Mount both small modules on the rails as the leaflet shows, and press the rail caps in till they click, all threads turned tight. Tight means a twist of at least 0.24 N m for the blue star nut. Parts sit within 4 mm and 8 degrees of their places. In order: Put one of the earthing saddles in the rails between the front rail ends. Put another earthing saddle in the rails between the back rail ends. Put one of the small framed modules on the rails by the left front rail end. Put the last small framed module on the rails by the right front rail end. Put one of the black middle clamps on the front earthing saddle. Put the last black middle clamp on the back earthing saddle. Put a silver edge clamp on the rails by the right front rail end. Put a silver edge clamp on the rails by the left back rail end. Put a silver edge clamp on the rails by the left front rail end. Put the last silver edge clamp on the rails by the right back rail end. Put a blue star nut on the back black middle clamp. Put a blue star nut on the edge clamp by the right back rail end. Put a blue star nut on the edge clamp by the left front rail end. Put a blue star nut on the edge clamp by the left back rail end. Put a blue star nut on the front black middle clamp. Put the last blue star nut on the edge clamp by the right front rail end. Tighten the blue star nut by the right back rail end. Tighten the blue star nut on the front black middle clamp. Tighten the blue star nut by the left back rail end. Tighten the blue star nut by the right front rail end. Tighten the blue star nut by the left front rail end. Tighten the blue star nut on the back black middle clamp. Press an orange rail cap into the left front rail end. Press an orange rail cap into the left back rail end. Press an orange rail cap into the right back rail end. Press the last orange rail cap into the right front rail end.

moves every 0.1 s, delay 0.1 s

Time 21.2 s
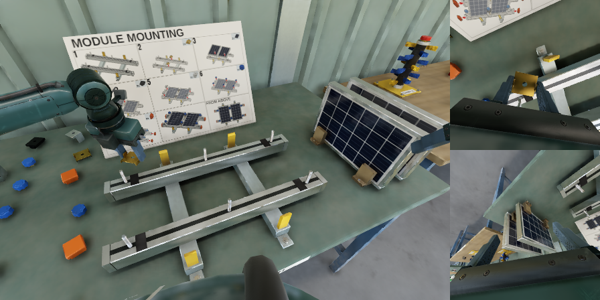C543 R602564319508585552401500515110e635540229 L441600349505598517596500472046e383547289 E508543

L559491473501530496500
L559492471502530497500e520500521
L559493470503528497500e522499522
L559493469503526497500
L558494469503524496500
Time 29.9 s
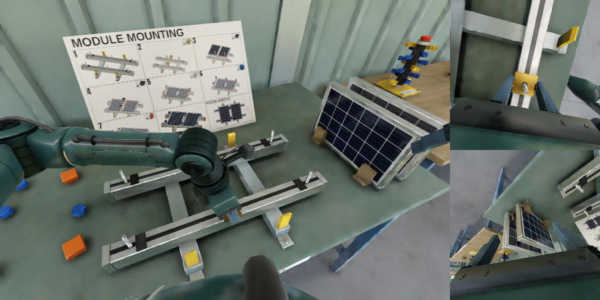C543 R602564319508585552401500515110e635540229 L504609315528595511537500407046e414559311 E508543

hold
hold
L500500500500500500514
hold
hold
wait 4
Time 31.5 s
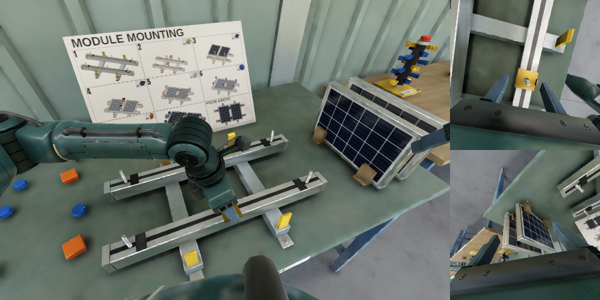C543 R602564319508585552401500515110e635540229 L501603316528595511537500407066e412556311 E508543

L445487523498492501500
L441493525497486502500
L440497526496480503500
L440499527496476504500
L440500528496472504500
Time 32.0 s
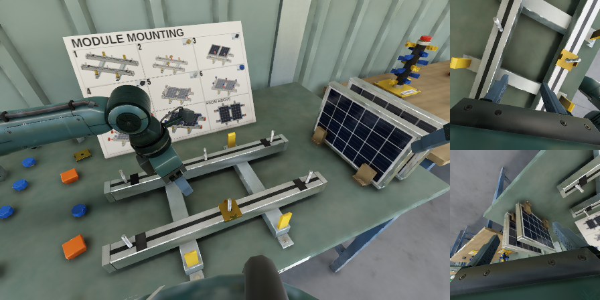C543 R602564319508585552401500515110e635540229 L472598328522597512557497418066e391550297 E508543

L440501527497470504500
L440502527498468504500
L440503528499467504500
L440504529499466504500e489494485
L440504529500466503500e493494490
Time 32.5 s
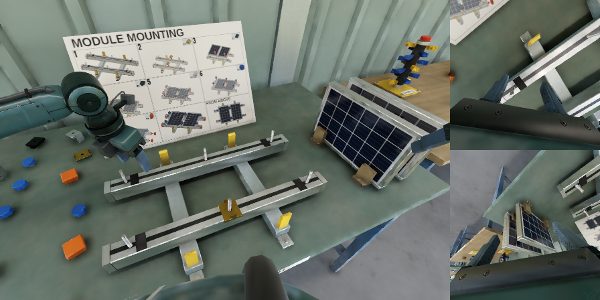C543 R602564319508585552401500515110e635540229 L441599343508598516592499462066e380547285 E508543

L441505529502466503500
L441506529503466503500
L442506530504467503500
L441507530505468503500
L443509531505470502500
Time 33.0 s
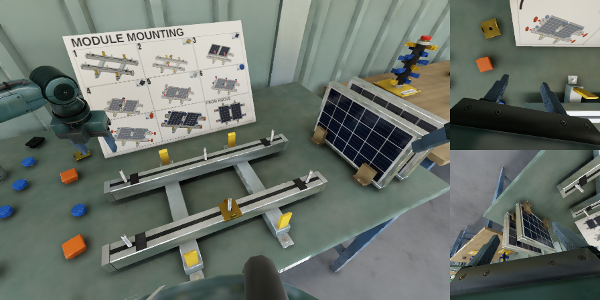C543 R602564319508585552401500515110e635540229 L410601358493598519597503523066e378546281 E508543

L445511532505473502500
L448514532506477502500
L453518530505481502500e513505518
L466519524504488501500
L480516517502494501500
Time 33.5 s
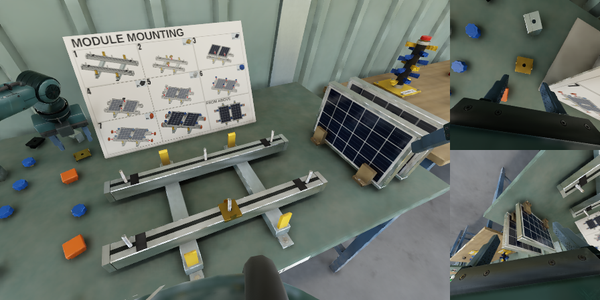C543 R602564319508585552401500515110e635540229 L382609374482596521579501562066e382549287 E508543

L491511509501498501500
hold
hold
hold
L499513502501502500500
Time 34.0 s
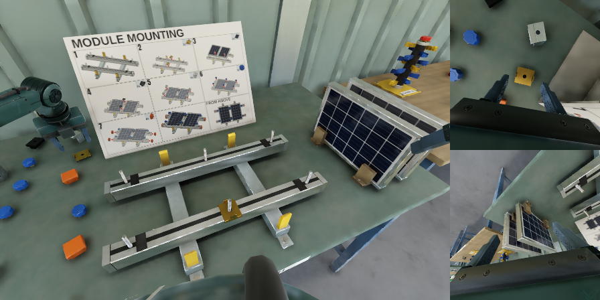C543 R602564319508585552401500515110e635540229 L379613377480596522576501564066e385551291 E508543

L497525504501503499500
L497531505500503499500
L498527504
L499517502
L499507501
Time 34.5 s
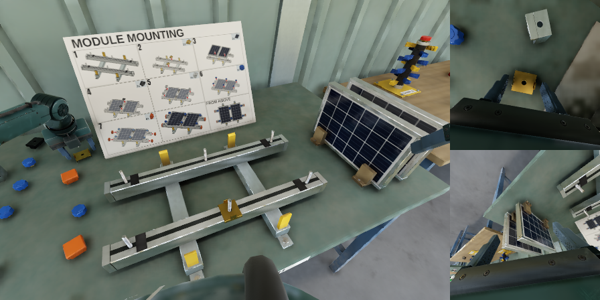C543 R602564319508585552401500515110e635540229 L377625379482596523579500562066e388555293 E508543

hold
hold
hold
L500500500500500500460
L500500500500500500460
L500500500500500500460
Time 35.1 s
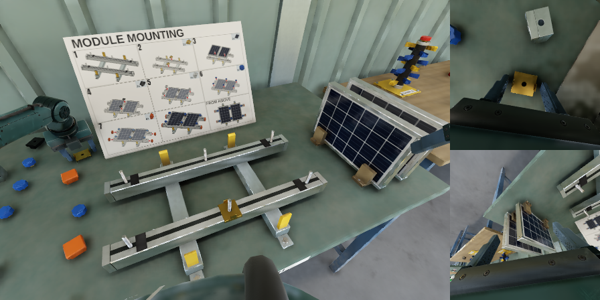C543 R602564319508585552401500515110e635540229 L377626379482596523579500562061e388556293 E508543

L500500500500500500460
L500500500500500500460
L500500500500500500490
L500500500500500500490
L500500500500500500490
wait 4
L502489497500499500500
L505477494500497500500
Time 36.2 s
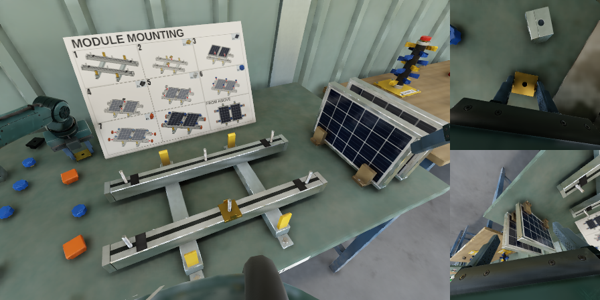C543 R602564319508585552401500515110e635540229 L377626379482596523579500562046e388556293 E508543

L509466488499487498500
L513462483498476497500
L514464479498468497500
L515468478498465497500e496488498
L515472478498464498500e498488500
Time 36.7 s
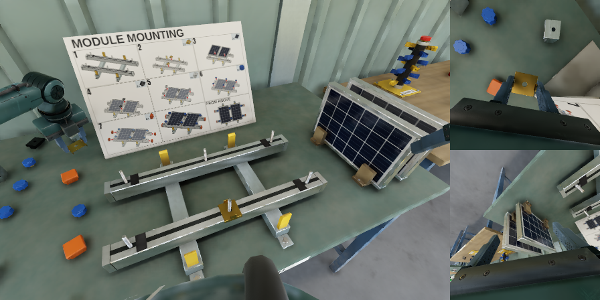C543 R602564319508585552401500515110e635540229 L383608371479597515552499586046e384550289 E508543

L516474478498464500500
L516474477499464502500
L516473477499465502500
L516472477499467503500
L517472478499470503500
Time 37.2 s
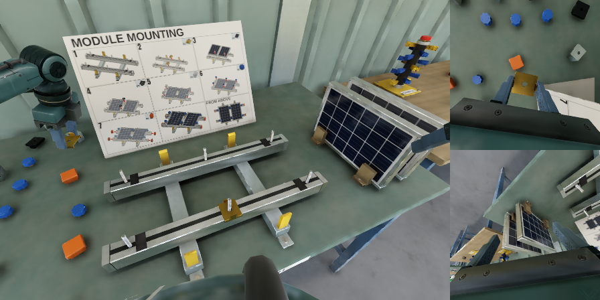C543 R602564319508585552401500515110e635540229 L391594359474597497491500600046e383545289 E508543

L514475481500478503500
L510481486500486502500
L505490493
L502497498
hold
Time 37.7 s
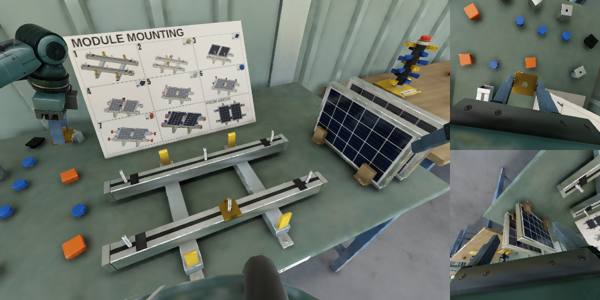C543 R602564319508585552401500515110e635540229 L396584352472596490463500593046e383543289 E508543

L500500500500500500500
hold
B501498500
B504494500
B506488500
B509483500
B511479500
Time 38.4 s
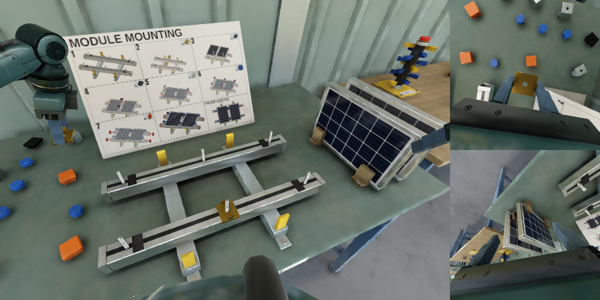C543 R602564319508585552401500515110e636540229 L397584352473596490463500593046e383543289 E508543

B514476500
B515472500
B517469500
B519466500
B520464501
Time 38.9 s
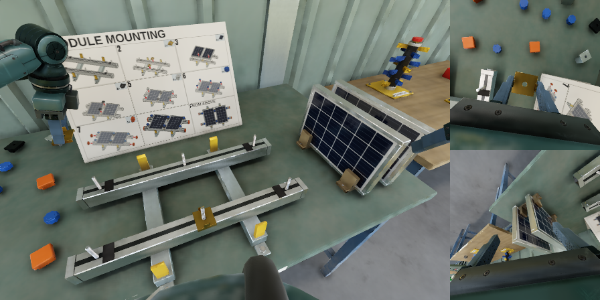C543 R602564319508585552401500515110e636540229 L396584352473596490463500593046e383543289 E508543

B521463501
B521462500
B521461500
B521461500
B521462500
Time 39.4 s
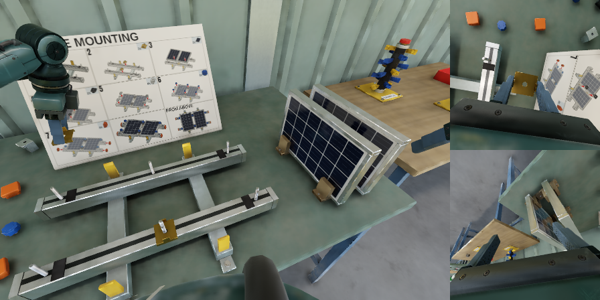C543 R602564319508585552401500515110e635540229 L396584352473596489464500593046e383543289 E508543

B520463500
B519465500
B518468500
B516471500
B514474500
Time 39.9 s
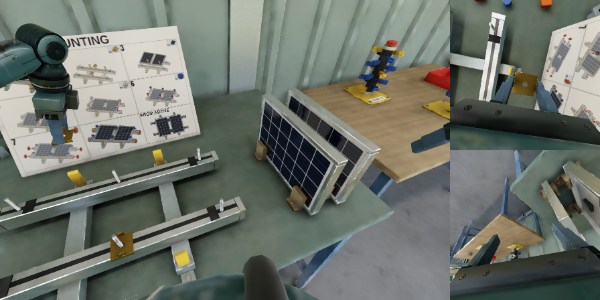C543 R602564319508585552401500515110e635540229 L396584352472596490463500593046e383543289 E508543

B512478500
B510483500
B507487501
B504492500
B502496500
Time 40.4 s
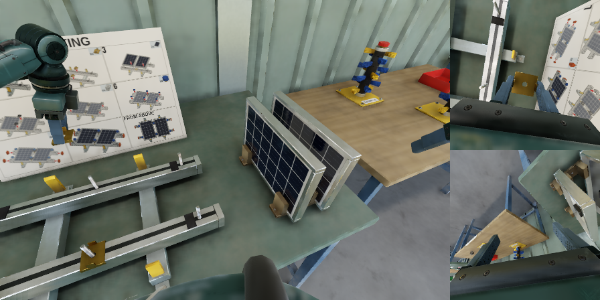C543 R602564319508585552401500514110e635540229 L396584352472596489463500593046e383543289 E508543

hold
hold
hold
hold
L507504492
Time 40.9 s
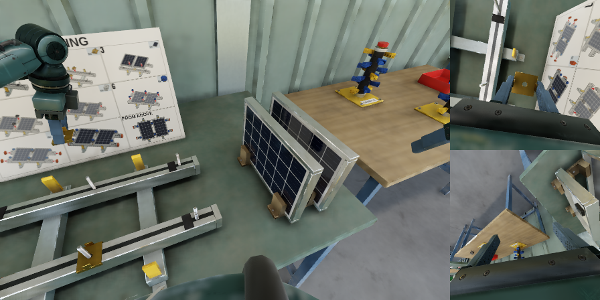C543 R602564319508585552401500515110e635540229 L396584352473596490464500593046e383543289 E508543

L515508484
L524513474
L530516468
L532517464
L530516466
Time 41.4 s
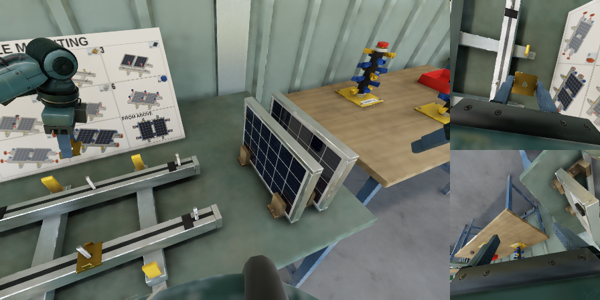C543 R602564319508585552401500515110e635540229 L405589343472596490464499593046e380545285 E508543

L524513473
L516509482
L508504491
L503502497
hold
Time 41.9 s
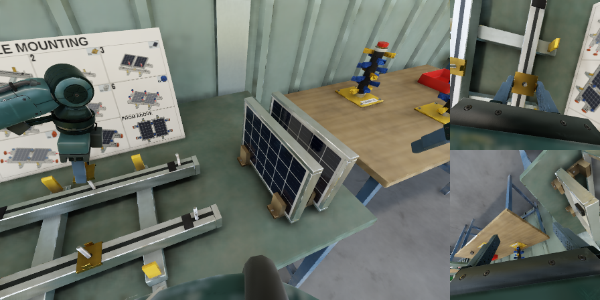C543 R602564319508585552401500515110e635540229 L416595330472596490463500593046e379547283 E508543

hold
hold
L500501501500499500500
L499502501
L499504501
L499505500
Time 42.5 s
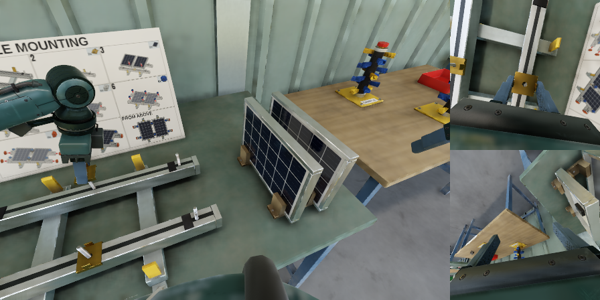C543 R602564319508585552401500515110e635540229 L416596331473596489463500593046e379547283 E508543

L500505500
L500505500
L500506500
L500506500
L500506500
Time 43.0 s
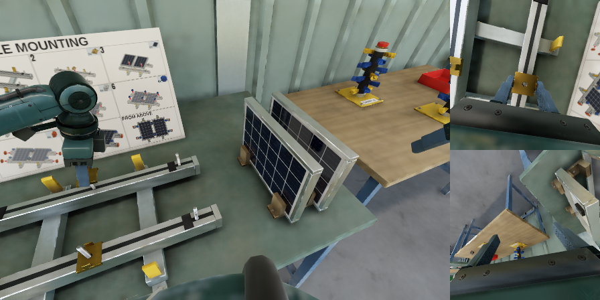C543 R602564319508585552401500515110e635540229 L416599331473596489463500593046e379548283 E508543

L500506500
L500506500
L500505500
L500505500
L500506500
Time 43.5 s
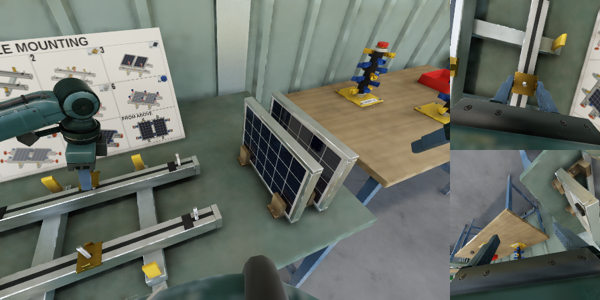C543 R602564319508585552401500515110e635540229 L416602331473596489463500593046e379549282 E508543

L500506500
L500505500
L500505500
L500506500
L500506500
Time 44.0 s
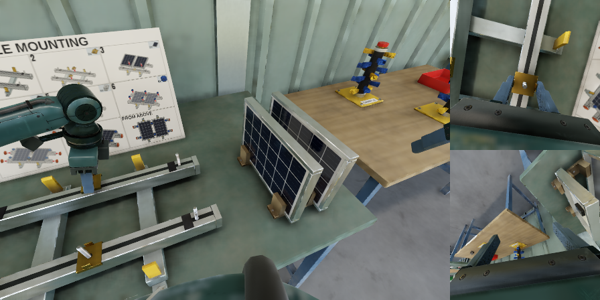C543 R602564319508585552401500515110e635540229 L416605331473596489462500593046e379550282 E508543

L500505500
L500505500
L500506500
L500506500
L500506500
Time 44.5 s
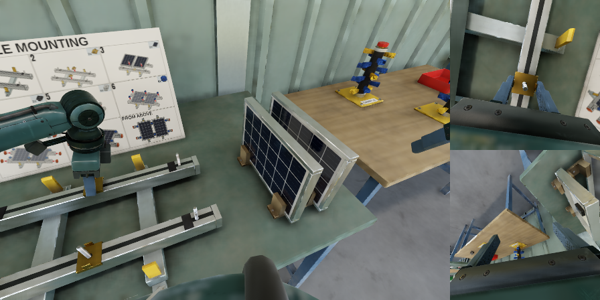C543 R602564319508585552401500515110e635540229 L416608331473596489462500593046e379550282 E508543

L500506500
L500505500
L500503500
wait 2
L500500500
hold
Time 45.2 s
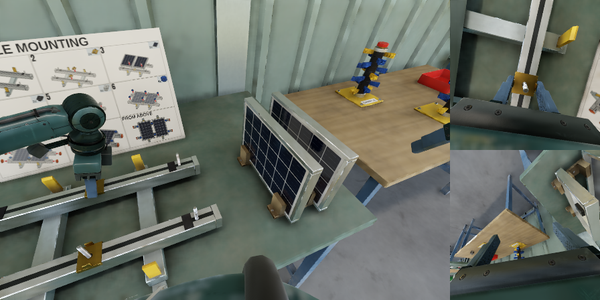C543 R602564319508585552401500515110e635540229 L416609331473596489462500593046e379551283 E508543

hold
hold
L500501500500500500514
L499502500
L499503500
hold
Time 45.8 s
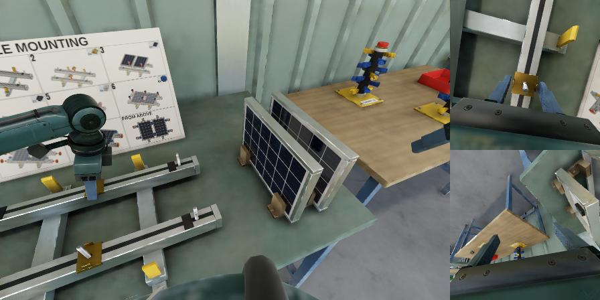C543 R602564319508585552401500515110e635540229 L416610331473596489462500593060e379551282 E508543

hold
hold
L503488501
L508474502
L523464505
L538463507500502499500e518491527
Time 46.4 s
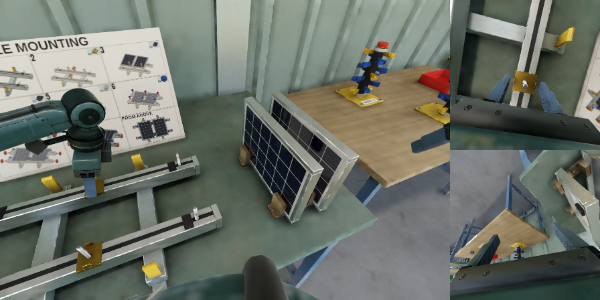C543 R602564319508585552401500515110e635540229 L417605331473596489462500593060e380550283 E508543

L549466509498508498500e523482533
L554470509497514496500e528472535
Re500498500 L557474509496519495500e532467533
L558477510496523493500e534463529
L559479511496526493500e538468527
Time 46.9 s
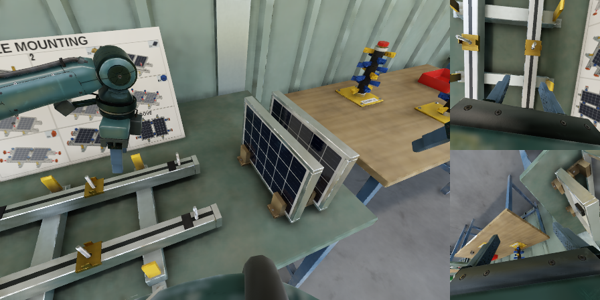C543 R602564319508585552401500515110e635540229 L442588335476596490480505598060e392539299 E508543

L560480511496528492500e540480525
L561481510496530492500e541490523
L560482510497531492500e542493520
L561483510498531492500e545494518
L561483510498531492500e546494515
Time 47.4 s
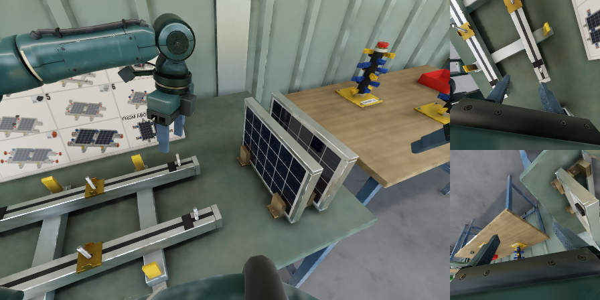C543 R602564319508585552401500515110e635540229 L473578340484599494532511594060e414529312 E508543

L561483510499531493500e548494512
L561484510500531493500e550494509
L561485510500529494500e552494505
L561486510501526494500e555495502
L560488510501523495500e556495497
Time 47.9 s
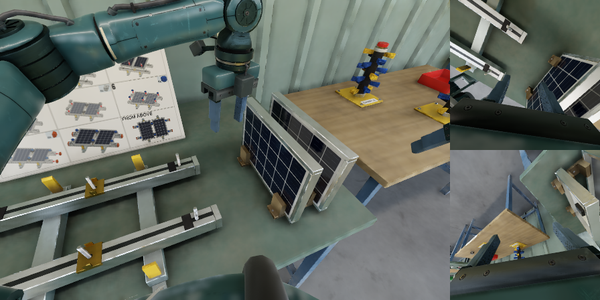C543 R602564319508585552401500515110e635540229 L505569345494600497578506563060e440526318 E508543

L556491510502519496500
L545497508502513497500
L531502506501507498500
L515503504
hold
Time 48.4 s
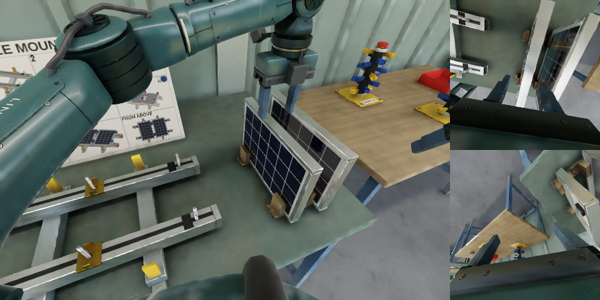C543 R602564319508585552401500515110e635540229 L530566349500600500593500537060e465525315 E508543

hold
L499500500
L499502500
L498511499
L497523499500499500500
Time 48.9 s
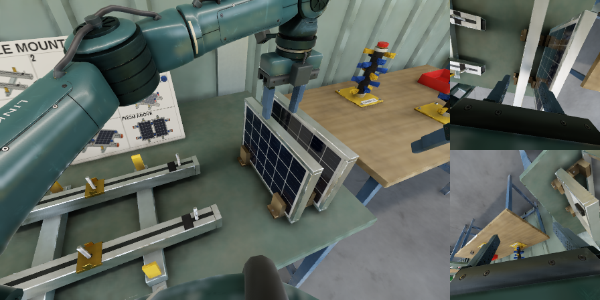C543 R602564319508585552401500515110e635540229 L532566350500600500593500537060e466525315 E508543

L498532500
L499536500
L500537500e497515503
L499536500
L500531500
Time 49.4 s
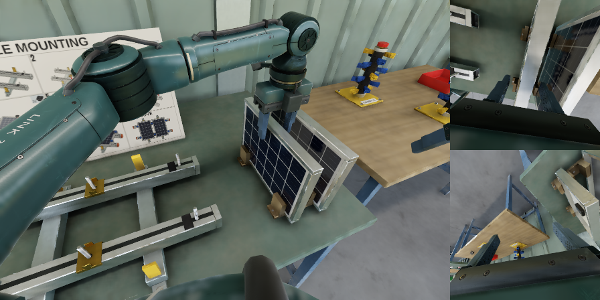C543 R602564319508585552401500515110e635540229 L531582349500600500593500538060e464533317 E508543

L500525500
L500516500
L500507500
L500501500
hold
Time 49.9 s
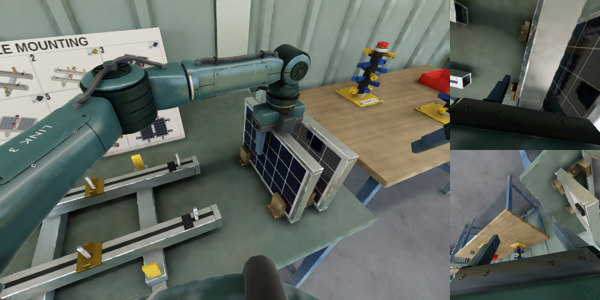C543 R602564319508585552401500515110e635540229 L531593350500600500593500538060e463539317 E508543

hold
hold
L500502500
L500503500
L500503500
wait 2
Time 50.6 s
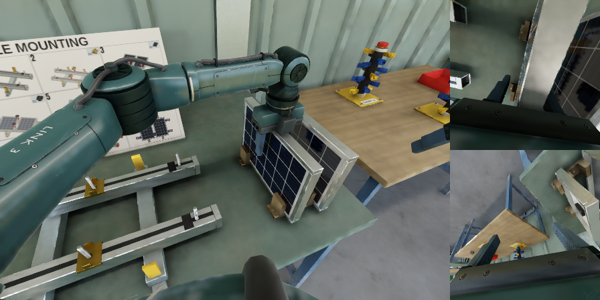C543 R602564319508585552401500515110e635540229 L531594349500600500593500538060e463539317 E508543

hold
L500500500500500500460
L500500500500500500460
L500500500500500500460
L500500500500500500460
L500500500500500500464
